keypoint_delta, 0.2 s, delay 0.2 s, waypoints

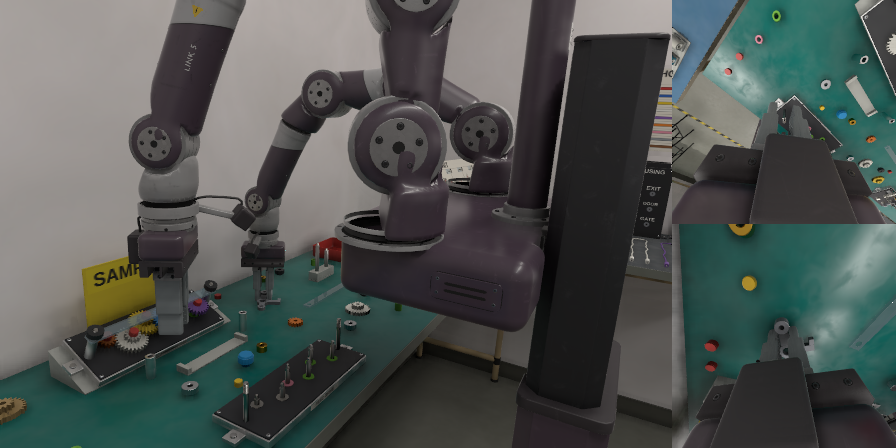R -152 436 1052, 0 100 0, 100 0 5, 16. L -196 274 568, 0 100 0, -8 0 100, 20. Base. Camera 450, 1 24 97, 100 -4 0

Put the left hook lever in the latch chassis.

R501460500504500501492500499 L499500500501501500501500500 B499500500
